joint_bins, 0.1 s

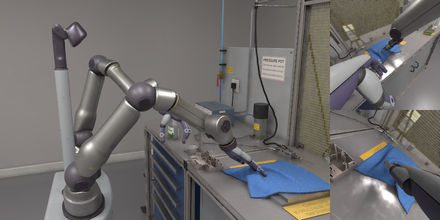R joints -2 29 97 -34 27 17, 590 -287 922, -12 -1 -99, 99 11 -12, 36, tips 61 114 82, 34 159 105, 5 175 104, -22 162 105. L joints -49 20 117 -40 22 71, 397 -113 1046, -15 -35 -92, -96 29 5, 70, tips 16 -8 137, 26 -94 138, 5 -94 138, -16 -95 134. Camera 70 -1231 1443, 25 94 -23, 97 -26 -1

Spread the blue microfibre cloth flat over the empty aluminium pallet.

128 127 128 130 128 125 53 128 128 128 128 128 128 128 127 129 128 128 128 128 128 128 128 128 128 168 128 128 128 128 128 128 128 128 128 128 128 128
